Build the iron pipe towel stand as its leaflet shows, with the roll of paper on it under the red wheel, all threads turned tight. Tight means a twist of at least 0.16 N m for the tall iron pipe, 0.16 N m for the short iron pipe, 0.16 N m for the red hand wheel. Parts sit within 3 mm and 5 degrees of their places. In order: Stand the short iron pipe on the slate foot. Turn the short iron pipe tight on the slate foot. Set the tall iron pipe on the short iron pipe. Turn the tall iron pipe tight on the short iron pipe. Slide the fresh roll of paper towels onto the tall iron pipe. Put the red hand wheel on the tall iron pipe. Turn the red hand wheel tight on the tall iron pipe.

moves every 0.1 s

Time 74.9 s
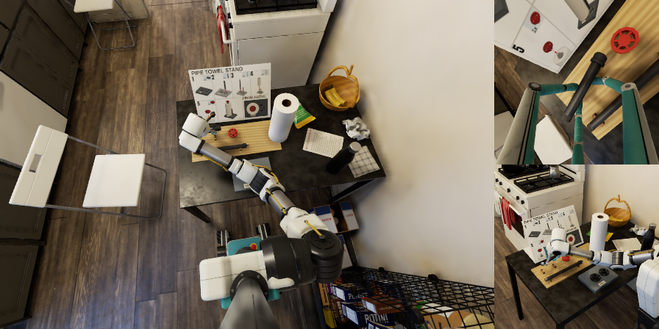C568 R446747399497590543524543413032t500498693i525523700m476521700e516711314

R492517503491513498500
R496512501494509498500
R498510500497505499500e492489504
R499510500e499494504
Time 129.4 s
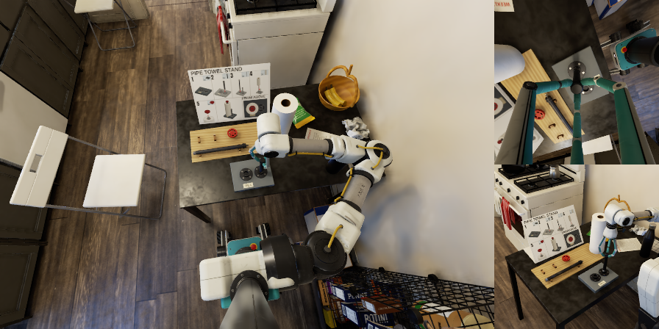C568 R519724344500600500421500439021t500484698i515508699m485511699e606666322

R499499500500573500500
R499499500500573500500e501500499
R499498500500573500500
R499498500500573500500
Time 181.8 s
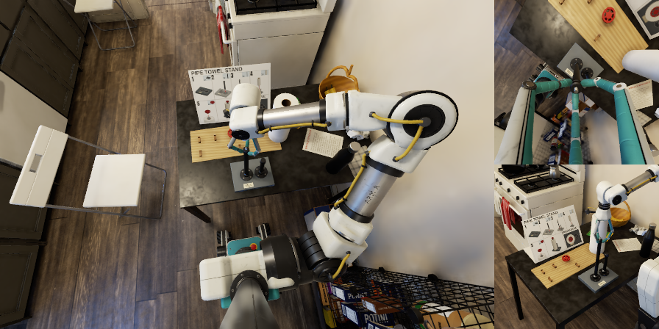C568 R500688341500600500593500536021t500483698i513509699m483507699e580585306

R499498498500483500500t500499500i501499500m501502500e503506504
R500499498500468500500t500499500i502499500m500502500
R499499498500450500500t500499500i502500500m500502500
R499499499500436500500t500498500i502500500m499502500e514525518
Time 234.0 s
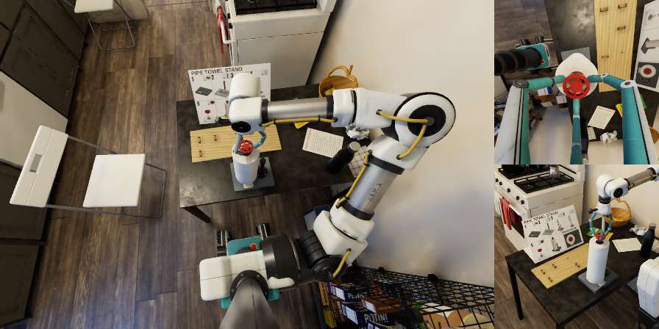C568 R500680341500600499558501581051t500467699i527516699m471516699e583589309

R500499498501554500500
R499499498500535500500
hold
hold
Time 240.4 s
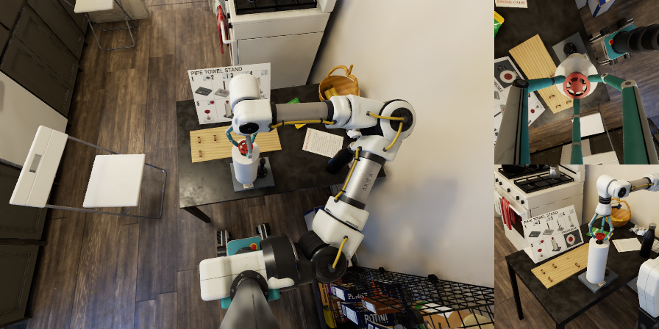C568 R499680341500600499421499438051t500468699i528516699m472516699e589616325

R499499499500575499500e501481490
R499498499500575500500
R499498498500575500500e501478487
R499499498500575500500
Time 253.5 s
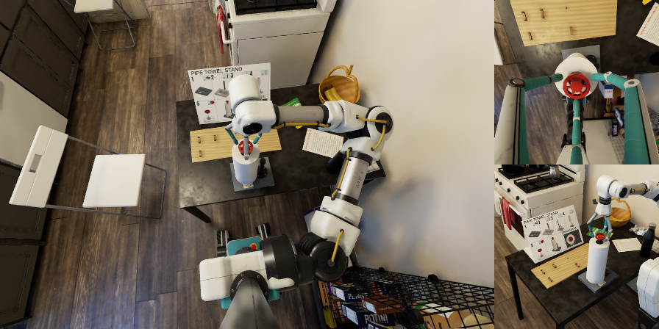C568 R500680340500600500589500454065t500461699i534520700m466519700e587631331

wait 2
R499499499500501500500t500502501i498498500m503499500
Rt500504501i496497500m505497500
R499499499500502500500t500505500i496497500
R499499499500503500500t500506500i495498500m505497500
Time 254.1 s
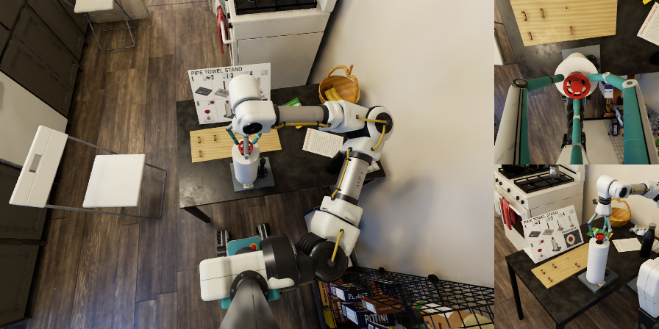C568 R499681340500600500589500454057t500465700i531517700m470517700e587631331

R499499499500506500500t500506500i495498500m505497500e502496498
R499499499500511500500t500501500i499500500m501500500
R499499499500528500500t500504498i494497498m506496498
R499499498500546500500t500508498i489494497m511492497
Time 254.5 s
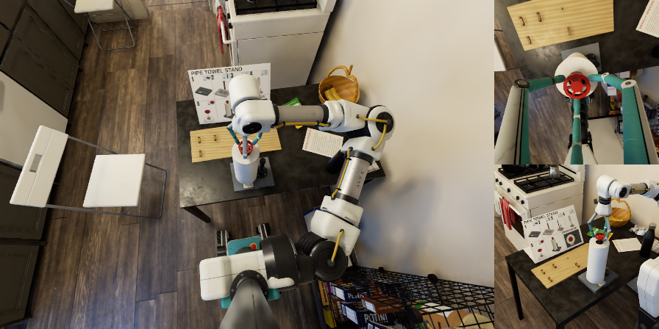C568 R499681341499600500582500443054t500467700i529517700m472517700e588630331

R499499499500562499500t500512497i485491496m515490496e505487494
R499499499500571499500i486492497
R499499499500576499500e505480491
R499499498500578500500i485493497m513490496
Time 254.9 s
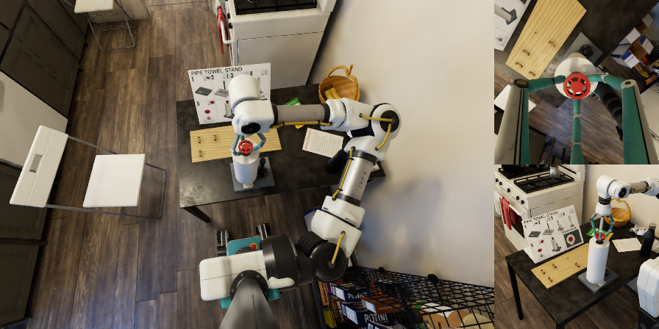C568 R499681341500600500522500403051t500468699i529516699m473517699e588625329

R499498498500578500500t500510498e505480490
R499499498500578500500
R499499499500578500500e503480490
R499499499500578500500
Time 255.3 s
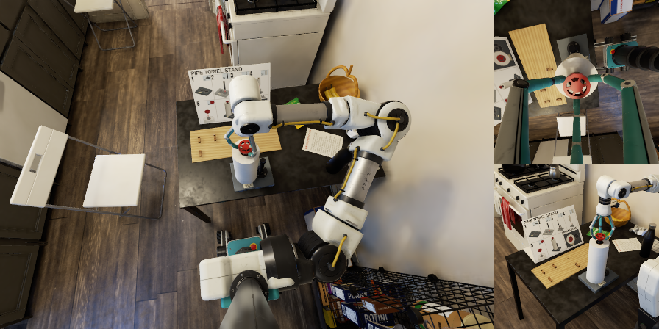C568 R499681341500600500439500421051t500468699i528516699m472516699e589618326

R499499499500578500500e502479489
R499499499500578499500
R499498499500578500500e500479488
R499499498500578500500
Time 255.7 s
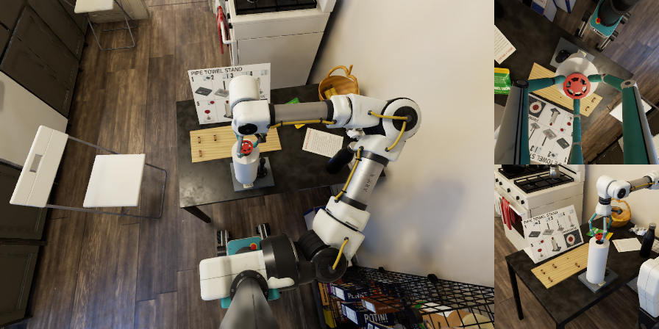C568 R499681341500600500400500496051t500468699i528516699m473516699e589611323

R499499498500579500500e500479487
R499499498500578500500
R499499499500578500500e497477486
R499499499500576500500
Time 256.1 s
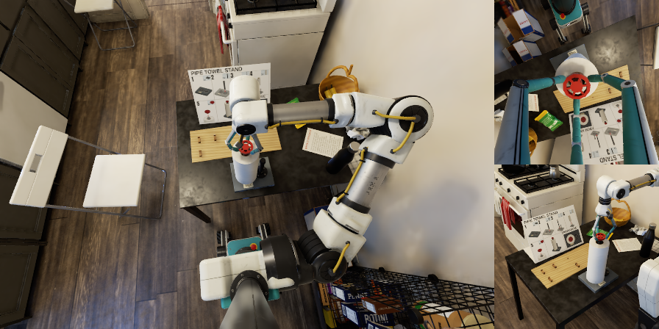C568 R499681341500600500434500575051t500468699i528516699m472516699e588603318

R499499499500569500500
R499499499500557500500e497483489
R499498499500537500500
Ri484496496m511488497
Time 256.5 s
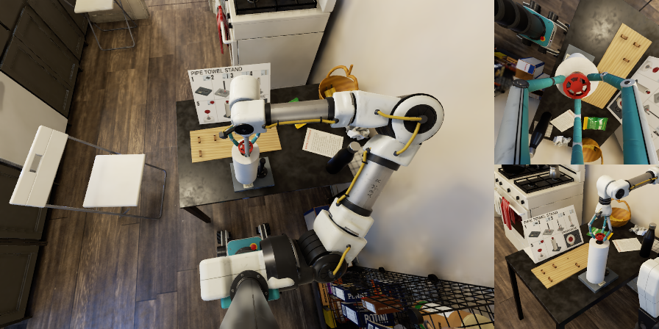C568 R499681341500600500496500600051t500468699i530513699m474518699e586597315

R499499499500507500500i483498496m510486497
hold
Ri482499496m510485496
hold
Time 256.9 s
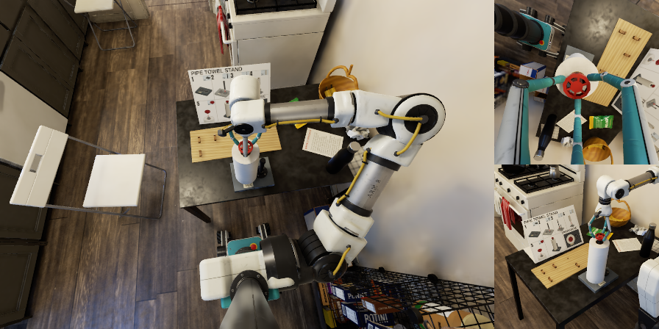C568 R500681341500600500501500600051t500468699i529514699m474518699e586597314

Rt500505499i491500498m505492498
Rt500501500i500499500m501500500
Rt500499500i501500500m500501500
Rt500498500i502500500m499501500
Rt500498500i501501500m498501500
Rt500498500i502501500m497501500
Rt500492500i506505500m492503500
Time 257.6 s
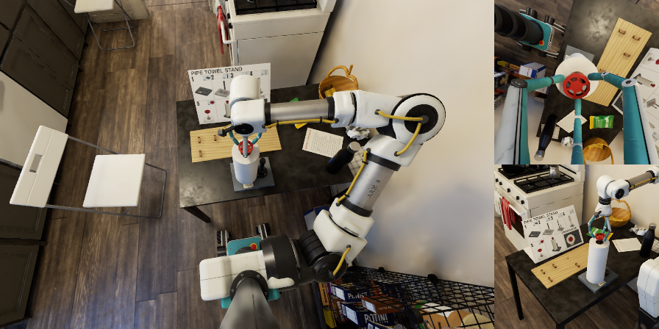C568 R500681341500600500502500600057t500465699i532515699m471520699e586597314

Rt500489500i509507500m489504500
Ri507507500
hold
Rm498500500
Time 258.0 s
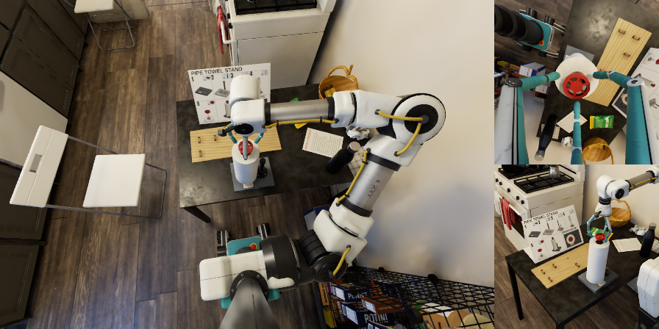C568 R500681341500600500502500600079t500454699i540523699m460523699e586597314

hold
R498498498
hold
R499496498
R499493499
R500485499
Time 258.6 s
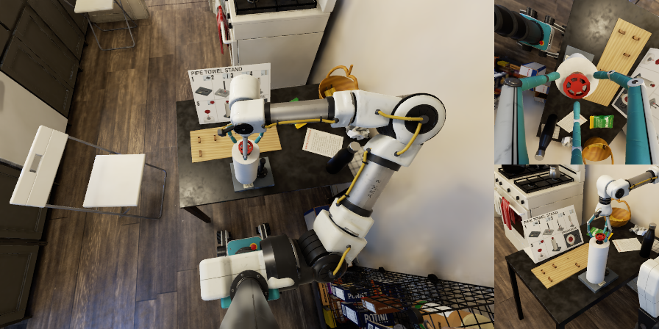C568 R499680341500600500502500600079t500454699i540523699m460523699e586596314

R500475499501500500500
R503463501504500502500
R508453506509500504500e520490479
R513449510513500506500e528492474
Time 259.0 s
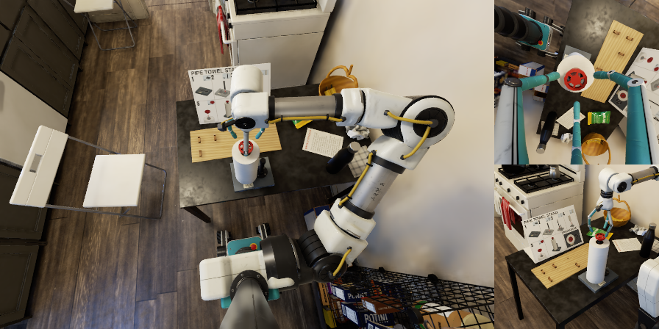C568 R501671342498600503502497600079t500454699i540523699m460523699e589594311

R516450513515500508500e533496472
R515457512514500507500
R512466510510500505500
R507477506506500503500
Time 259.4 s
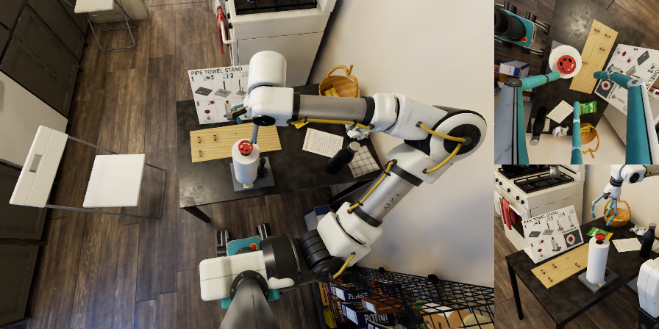C568 R505656347490598519503482598079t500454699i540523699m460523699e597592303

R503487503
hold
hold
hold
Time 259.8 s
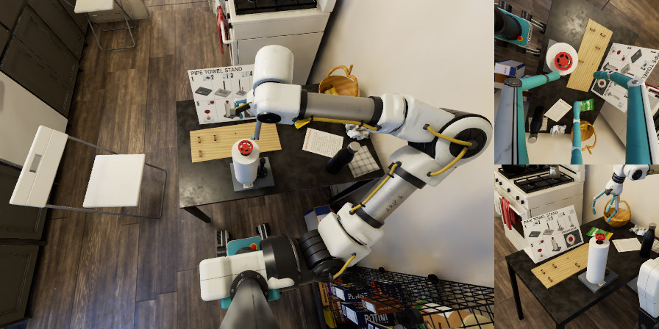C568 R506653348488597521503480598079t500454699i540523699m460523699e599593302

hold
hold
hold
hold
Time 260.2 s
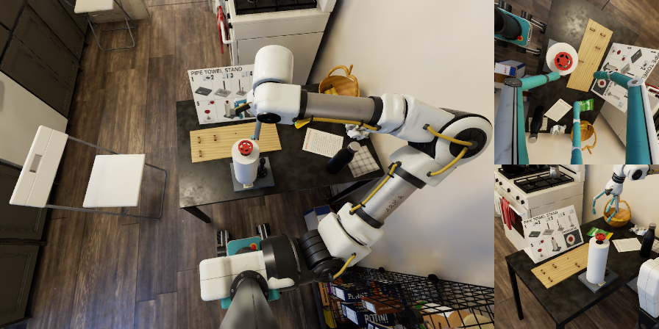C568 R506653348489597521503480598079t500454699i540523699m460523699e599593302

hold
hold
hold
hold
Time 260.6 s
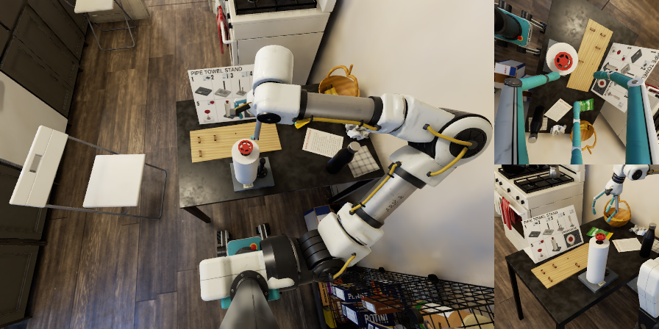C568 R506653348489597521503480598079t500454699i540523699m460523699e599592302

done
